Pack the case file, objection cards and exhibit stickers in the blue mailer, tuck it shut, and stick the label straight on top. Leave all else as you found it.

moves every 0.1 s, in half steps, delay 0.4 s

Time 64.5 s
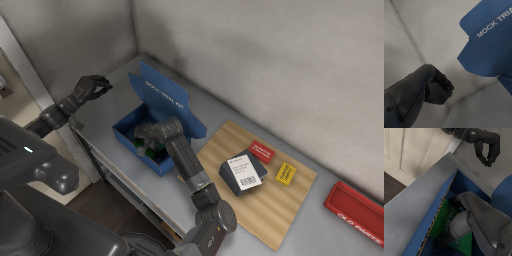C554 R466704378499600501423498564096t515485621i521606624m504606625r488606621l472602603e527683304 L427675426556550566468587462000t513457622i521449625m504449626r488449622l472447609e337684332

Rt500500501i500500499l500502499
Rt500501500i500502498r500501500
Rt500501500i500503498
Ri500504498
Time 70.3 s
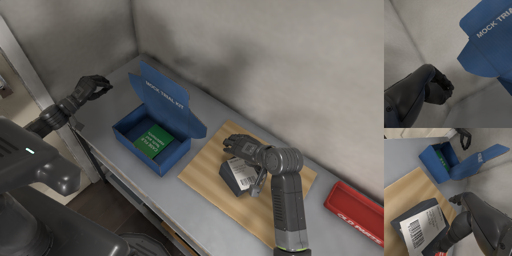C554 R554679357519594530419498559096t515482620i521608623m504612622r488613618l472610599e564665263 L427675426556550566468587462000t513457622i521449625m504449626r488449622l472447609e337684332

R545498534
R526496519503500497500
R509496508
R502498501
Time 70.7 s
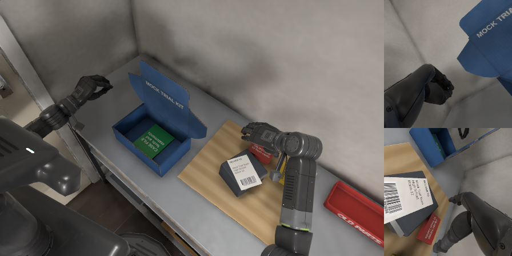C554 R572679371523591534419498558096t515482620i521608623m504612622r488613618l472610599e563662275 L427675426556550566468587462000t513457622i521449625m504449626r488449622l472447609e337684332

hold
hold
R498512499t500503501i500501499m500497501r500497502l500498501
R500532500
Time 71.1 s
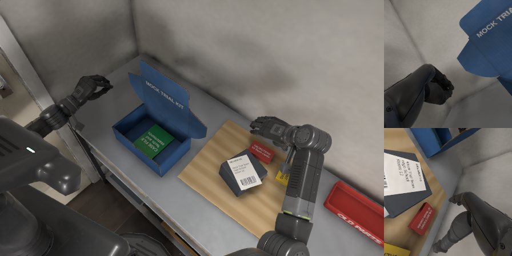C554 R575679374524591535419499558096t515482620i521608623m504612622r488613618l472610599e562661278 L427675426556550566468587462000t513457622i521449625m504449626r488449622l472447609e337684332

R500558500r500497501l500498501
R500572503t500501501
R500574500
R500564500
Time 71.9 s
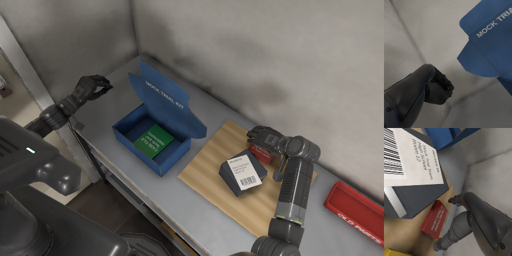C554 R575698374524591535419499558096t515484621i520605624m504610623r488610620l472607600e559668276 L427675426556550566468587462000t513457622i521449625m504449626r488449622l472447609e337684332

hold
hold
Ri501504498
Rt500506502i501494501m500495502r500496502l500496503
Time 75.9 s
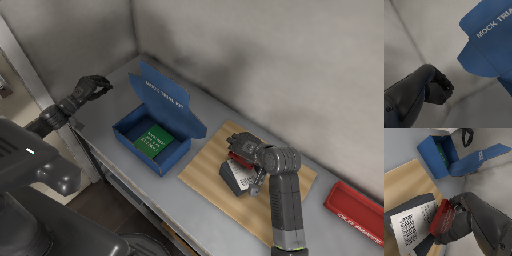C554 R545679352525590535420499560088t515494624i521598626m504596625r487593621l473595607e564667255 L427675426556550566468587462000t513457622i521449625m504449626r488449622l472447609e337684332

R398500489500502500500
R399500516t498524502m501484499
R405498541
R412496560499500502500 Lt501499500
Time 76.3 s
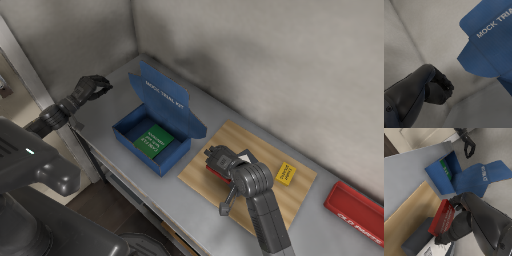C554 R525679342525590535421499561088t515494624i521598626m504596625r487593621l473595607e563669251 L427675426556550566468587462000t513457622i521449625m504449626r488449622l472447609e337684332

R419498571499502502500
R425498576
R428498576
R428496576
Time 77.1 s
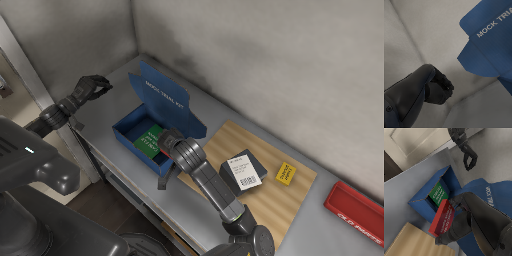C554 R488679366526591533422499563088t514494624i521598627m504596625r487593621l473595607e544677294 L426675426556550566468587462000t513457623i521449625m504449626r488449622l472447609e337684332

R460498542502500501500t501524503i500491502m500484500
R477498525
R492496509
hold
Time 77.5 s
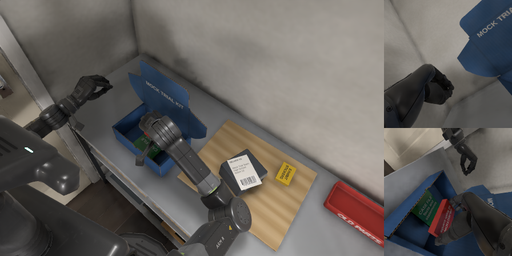C554 R475679380526590533423499564089t514493624i521598627m504596625r487593621l473595607e531674308 L426675426556550566468587462000t513457623i521449625m504449626r488449622l472447609e337684332

hold
hold
hold
R500514500500502500500
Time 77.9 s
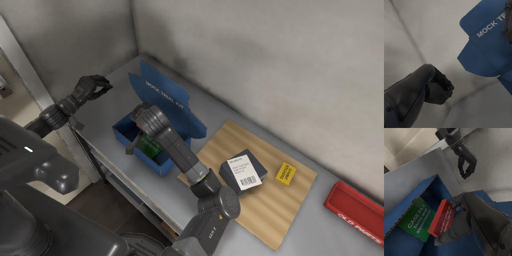C554 R470679385526590534423499564089t515493624i521598627m504595626r487593621l473595607e528673311 L427675426556550566468587462000t513457623i521449625m504449626r488449622l472447609e337684332

R500534500
R500558500
R501570498
R501570498
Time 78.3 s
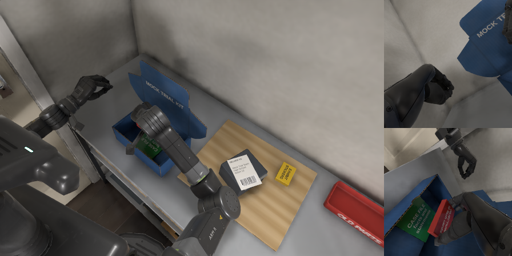C554 R470681385526591533423499564089t515492624i521598627m504595626r487593621l473595607e528674311 L426675426556550566468587462000t513457623i521449625m504449626r488449622l472447609e337684332

R503556497
R503542497
R500526497t500524503i499490502m500486500
R500510497
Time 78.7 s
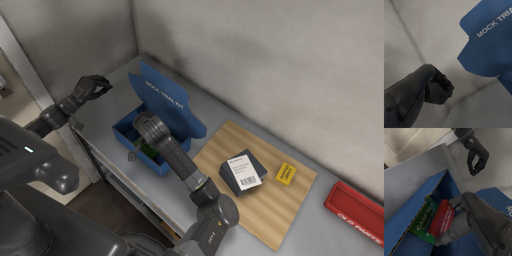C554 R470694386526591533423499564089t515492624i521598627m504595626r487593621l473595607e528680305 L427675426556550566468587462000t513457623i521449625m504449626r488449622l472447609e337684332

hold
hold
Rt500512502i500495501m500493500
Rt500499500i501500500m500499500
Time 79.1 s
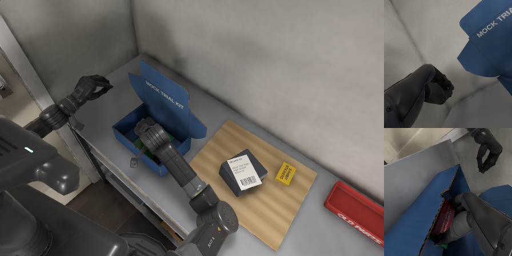C554 R470700385526590533423499564089t515492624i520598627m504595626r487593621l473595607e527683303 L426675426556550566468587462000t513457623i521449625m504449626r488449622l472447609e337684332

Ri500501500m500501500r500501500l500501500
Rt500499500i500502500m500502500r500502500l500502499
Ri500503499m500503500r500503500l500503499
Rt500499500i500503499m500503500r500504500l500504498
Ri500505498m500503500
Rt500499500i500506497
Ri500507497
Ri500505497
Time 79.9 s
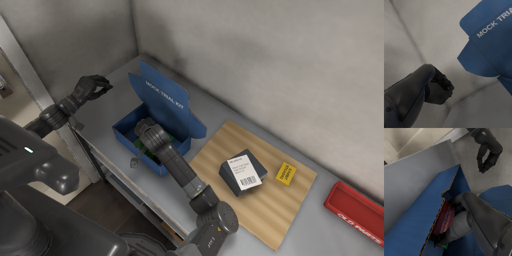C554 R471700385526590533423499564095t515489623i521599626m504598626r487595621l473596606e528683303 L426675426556550566468587462000t513457623i521449625m504449626r488449622l472447609e337684332

R501490498i500503499m500502500r500502500l500501500
R501474498m500505499r500507500l499505497
R498448499m500505499r500509500l499505497
R498424499i501503499m500504499
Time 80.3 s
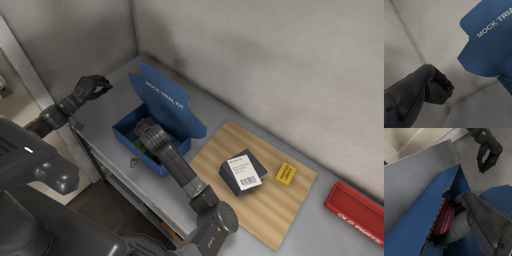C554 R471700385526590533423499564096t515488623i520602625m504600626r487598621l473599605e528683303 L426675426556550566468587462000t513457623i521449625m504449626r488449622l472447609e337684332

R510414490
R527416476i501503499
R545438457i500503499
R562470440i500503499
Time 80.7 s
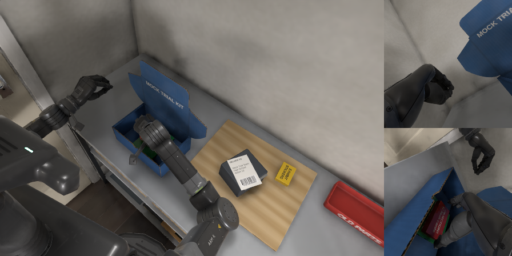C554 R470691385526590534423498564096t515488623i520602625m504605625r487606622l473601604e528679306 L427675426556550566468587462000t513457623i521449625m504449626r488449622l472447609e337684332

R575492430497498500500
R578500427497496500500
R578500427
R578500427499498502500e555506416
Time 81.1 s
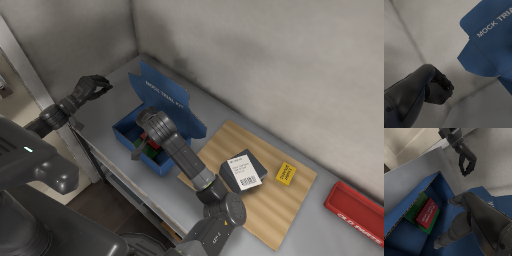C554 R481678376526590534423498564096t515488623i521604625m504606625r487607622l473601604e535675304 L427675426556550566468587462000t513457623i521449625m504449626r488449622l472447609e337684332

R576502428497498500500
R576502428497498500500
R580500431497498500500
R581500435
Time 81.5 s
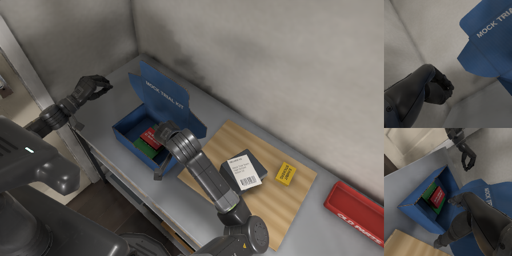C554 R495678362525591534422498563096t515488623i521604625m504606625r487607622l473601604e549677287 L427675426556550566468587462000t513457623i521449625m504449626r488449622l472447609e337684332

R586500441500498500500
R592500451500496500500
R599500464
R602500480497498500500e514466432
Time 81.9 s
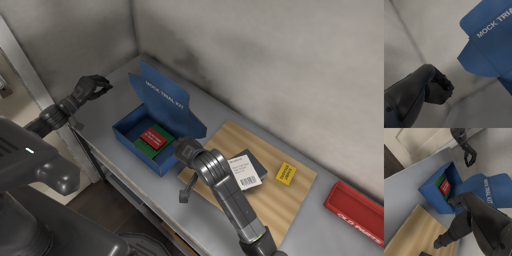C554 R512678348524591533421499561096t515488623i521604625m504606625r487607622l473601604e559673266 L427675426556550566468587462000t513457623i521449625m504449626r488449622l472447609e337684332

R603500494497498500500
R603500506
R601500515500498500500
R602500521
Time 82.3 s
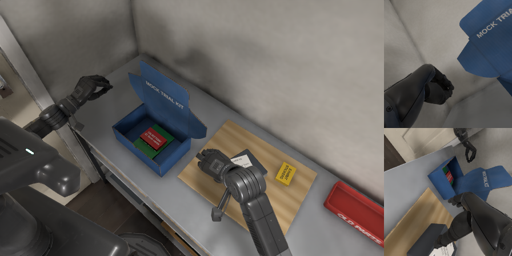C554 R535678340523591533419499559096t515488623i521604625m504606625r487607622l473601604e565665246 L427675426556550566468587462000t513457623i521449625m504449626r488449622l472447609e337684332

R600500522
R600500522498498499500
R600498522
R600498522
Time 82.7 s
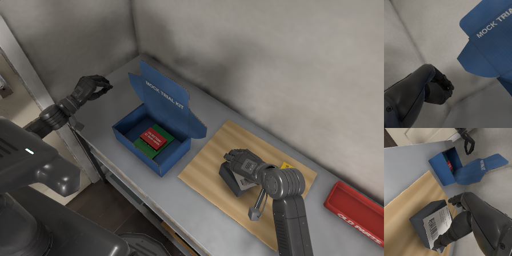C554 R554679342522592534419498558096t515488623i521604625m504606625r487607622l473601604e566662244 L427675426556550566468587462000t513457623i521449625m504449626r488449622l472447609e337684332

R599498521498500499500
R594498520498498499500
R580498516
R555500511
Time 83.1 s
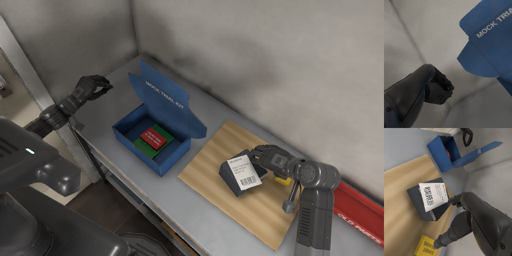C554 R576679347522592533418498557096t515488623i521604625m504606625r487607622l473601604e567662252 L427675426556550566468587462000t513457623i521449625m504449626r488449622l472447609e337684332

R533498507
R513498503500500500500
R501498498
hold
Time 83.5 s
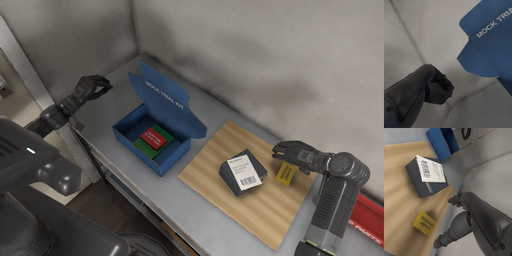C554 R593679351521592533417499556096t515488623i521604625m504606625r487607622l473601604e567658263 L427675426556550566468587462000t513457623i521449625m504449626r488449622l472447609e337684332

hold
hold
hold
R497496500
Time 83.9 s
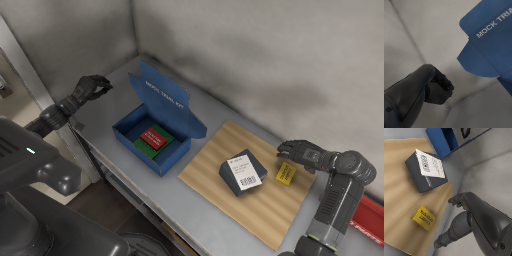C554 R595679351521592533417499556096t515488623i521604625m504606625r487607622l473601604e567658264 L427675426556550566468587462000t513457623i521449625m504449626r488449622l472447609e337684332

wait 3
R500514500t500505501i500495500m500494500r500494500l500494503
R500534503t500510501i500489500m500489500r500489500l500490505
R500558503t500511501i500490500m500488500r500488500l500495502
R500574503501498498500t500513500i500493499m500488500r500488500l500496502
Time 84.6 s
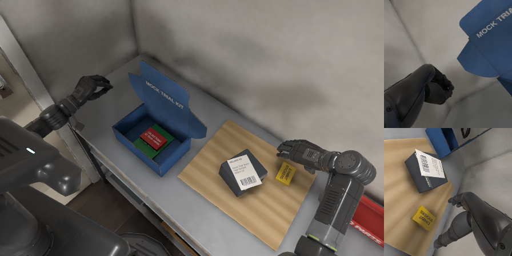C554 R594679351521592533417499556096t515488623i521604625m504606625r487607622l473601604e567658264 L427675426556550566468587462000t513457623i521449625m504449626r488449622l472447609e337684332

R502574501t500506500i500499499m500495500r500495500l500498501
R500564500m501500500r500495500
R498548499t500508500i500495500m500498500
R498530499t500502500i500497500
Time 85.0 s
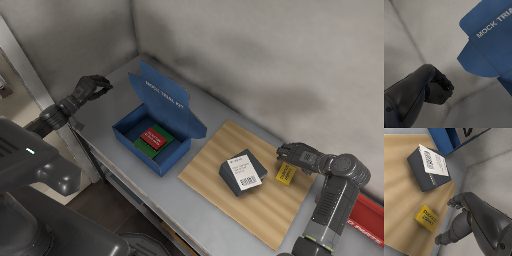C554 R595688352521592533417499556080t515498624i521592626m504594625r487595622l473593608e565662264 L427675426556550566468587462000t513457623i521449625m504449626r488449622l472447609e337684332

Rt500508500i500496500
R498502499t500498500i501500500
Ri501500500
Ri500501500
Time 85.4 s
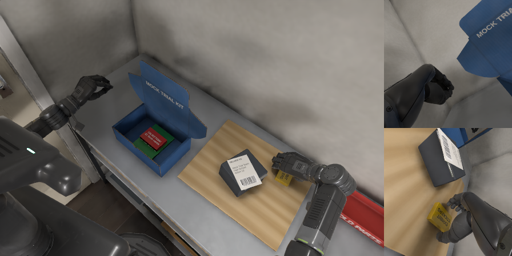C554 R595701352521592534417499555069t515506624i521589625m504590625r487589622l473591609e564666264 L427675426556550566468587462000t513457623i521449625m504449626r488449622l472447609e337684332

Rt500503500i500497500m500497500r500497500l500498500
Rt500506500i500494500m500495500r500495500l500495500
Rm500495500r500495500
Rt500505500i500495500m500495500r500495500l499495500
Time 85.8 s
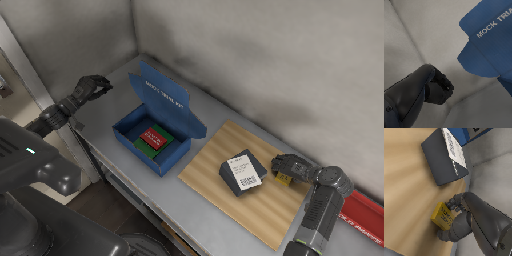C554 R595702352521592534417499555067t515506624i521588625m504588625r487589622l473591609e563667264 L427675426556550566468587462000t513457623i521449625m504449626r488449622l472447609e337684332

Rt500504500i500495500m500495500r500495500l499494500
Rt500504500i500495500m500495500r500495500l500494500
Rt500504500i500495500m500495500r500495500l500494500
Rt500504500i500495500m500495500r500495500l500494500
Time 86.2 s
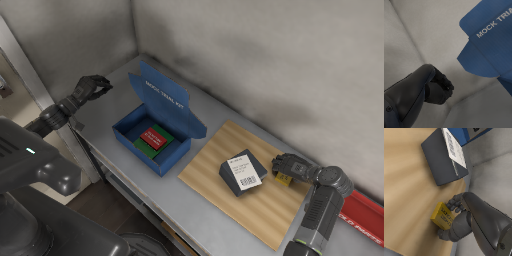C554 R595702352521592534417499555056t515512624i521582625m504583625r487583622l473585609e563667264 L427675426556550566468587462000t513457623i521449625m504449626r488449622l472447609e337684332

Rt500499500i500495500m500498500r500495500l500494500
Rt500508499r500496500l500498500
Rt501519497i499493499m500497499
Rt502528494i499489498m500494498
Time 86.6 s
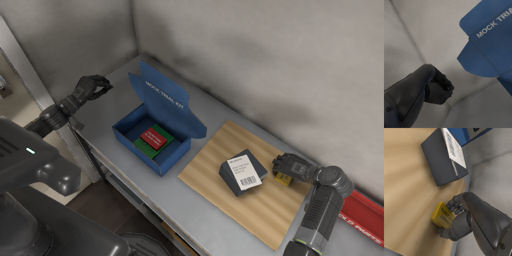C554 R595702352521592534417499555048t515515624i521578625m504578625r487578622l472578609e563667264 L427675426556550566468587462000t513457623i521449625m504449626r488449622l472447609e337684332

Ri499488498m500493498
Rt502525494i500484497m500490498r500497500l500498500
hold
hold
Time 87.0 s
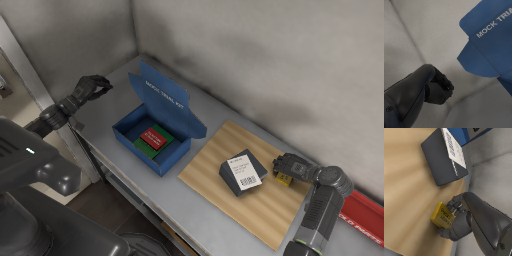C554 R595702352521592534417499555045t515517624i521577626m504578626r487573622l472575609e563667264 L427675426556550566468587462000t513457623i521449625m504449626r488449622l472447609e337684332

R500496500
R500488500 Lt501498500
R498474499
R498450499
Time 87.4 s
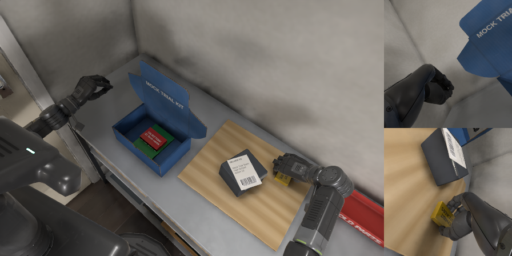C554 R595702352521592534417499555044t516518624i521577625m504577625r487570622l473573609e563667264 L427675426556550566468587462000t513457623i521449625m504449626r488449622l472447609e337684332

R497430497
R490412497
R474408494
R443430487e510486469
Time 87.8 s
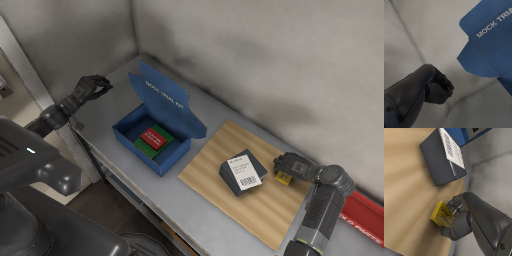C554 R595699352521592533417499555044t516518624i521577625m504577626r487570622l473573609e564665264 L427675426556550566468587462000t513457623i521449626m504449626r488449622l472447609e337684332

R414462479499502502500t500524494
R399486475499504502500
R396494475
R396498475500502500500
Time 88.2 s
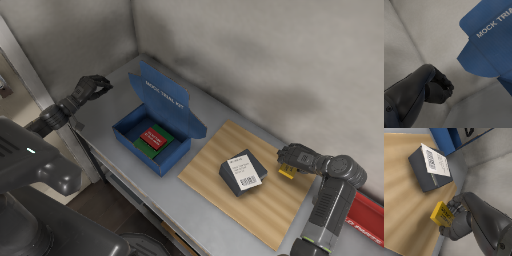C554 R589680351521592534417499556044t516518624i521577625m504577626r487570622l473573609e567660261 L427675426556550566468587462000t513457623i521449626m504449626r488449622l472447609e337684332

R398500476
R395500477499502502500
R395500477500502503500
R396498480502502501500
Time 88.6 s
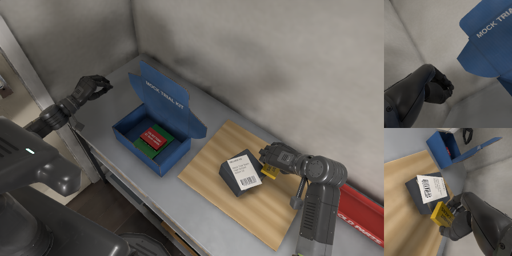C554 R570679347522592532418500557044t515518624i521577625m504578626r487570622l473573609e566662250 L427675426556550566468587462000t513457623i521449626m504449626r488449622l472447609e337684332

R395498484500502500500
R396498495499502502500
R397500506499502502500
R399500523502502501500
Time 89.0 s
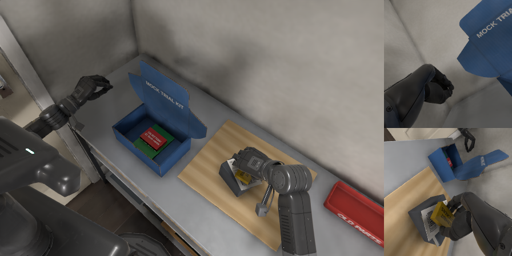C554 R548679342523592532419499559044t515518624i521577625m504578626r487570622l473573609e566663244 L427675426556550566468587462000t513457623i521449626m504449626r488449622l472447609e337684332

R401500536502502501500
R408498549
R414498559500502500500 Lt501499499
R419498565t502524494
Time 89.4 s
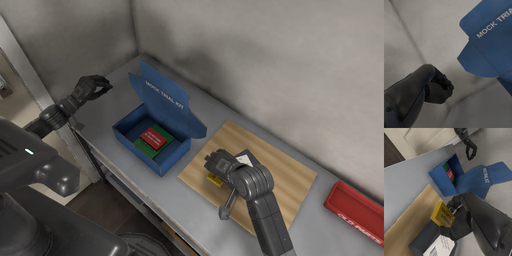C554 R526679342523592531420500560044t515518624i521577625m504578626r487570622l473573609e563669254 L427675426556550566468587462000t513457623i521449626m504449626r488449622l472447609e337684332

R420498569500502500500
R423498569502502501500
R423498569502502501500
R422498571
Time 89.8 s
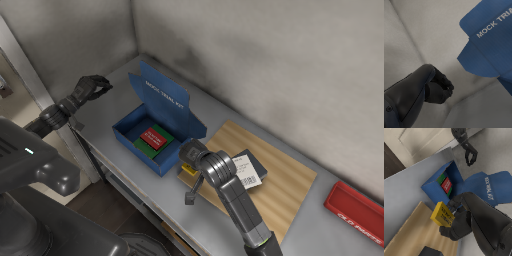C554 R504679355524592531421500562044t515518624i521577625m504578626r487570622l473573609e555675277 L427675426556550566468587462000t513457623i521449626m504449626r488449622l472447609e337684332

R425498570502502501500 Lt501499500
R429498566
R432498561
R447498547
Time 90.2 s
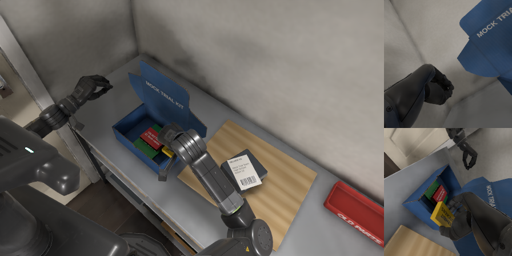C554 R487679370524592530422500563044t515518624i521577625m504578626r487570622l473573609e543675297 L426675426556550566468587462000t513457622i521449626m504449626r488449622l472447609e337684332

R466498532503502500500
R486498514
R497498503
hold
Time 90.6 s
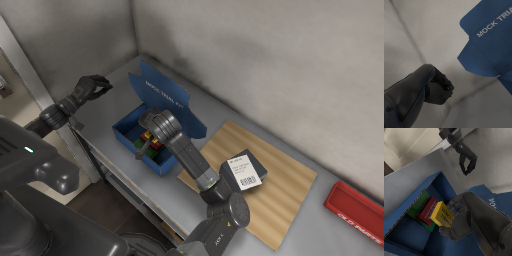C554 R474679382524592530423499564044t515518624i521577625m504578626r487570622l473573609e530673310 L426675426556550566468587462000t513458623i521449626m504449626r488449622l472447609e337684332

hold
Lt501498500
hold
hold
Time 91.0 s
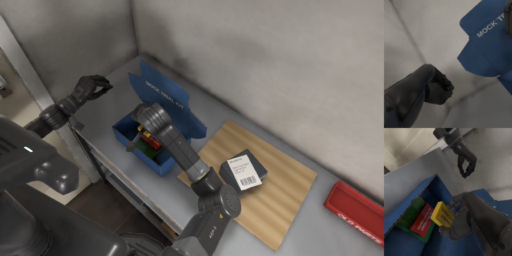C554 R471679386525592531423499564044t515518624i521577625m504578626r487570622l473573609e528672312 L427675426556550566468587462000t513458623i521449626m504449626r488449622l472447609e337684332

R503498497
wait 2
R501496496
hold
R501504496
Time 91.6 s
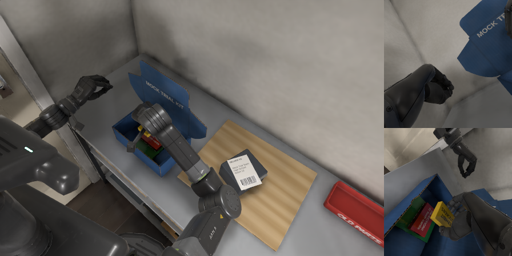C554 R471679385525592531423499564044t515518624i521577625m504578626r487570622l473573609e528672311 L427675426556550566468587462000t513457623i521449626m504449626r488449622l472447609e337684332

R502516491
R500532490
R501550493t503524495m501489497
R503556497
R503548497
R500534497500500500500
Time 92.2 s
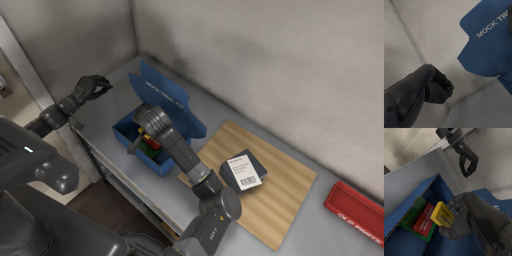C554 R471684384524592531423499564044t515518624i521577625m504578626r487570622l473573609e529675309 L427675426556550566468587462000t513457623i521449626m504449626r488449622l472447609e337684332

R500524497
R501514498
hold
hold
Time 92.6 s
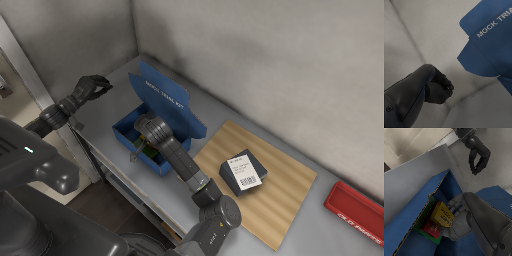C554 R471694384525592531423499564044t516518624i521577625m504577625r487570622l473573609e529680305 L427675426556550566468587462000t513457623i521449626m504449626r488449622l472447609e337684332

hold
Rt500513498i499492499m500495499
R501498498t500499500i500499500m500499500
Ri500501500m500501500r500501500l500501500
Rt500499500i500502500m500502500r500502500l500502500
Rt500499500i500503500m500503500r500503500l500503500
Rt500498500i500503500m500503500r500504500l500504500
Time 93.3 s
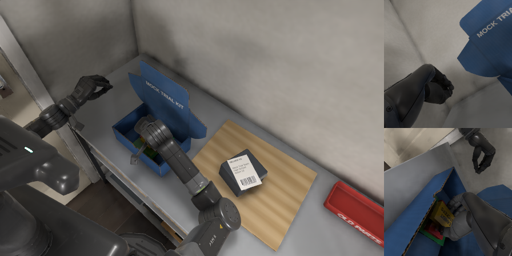C554 R471696384525592531423499564046t516517625i521577625m504577625r487570622l473573609e529681304 L426675426556550566468587462000t513457623i521449626m504449626r488449622l472447609e337684332

Rt500492500i500507500m500507500r500512500l500509500
Rt499494500i500505500m500505500r500512500l500511500
Ri500503500m500503500
Lt501499499
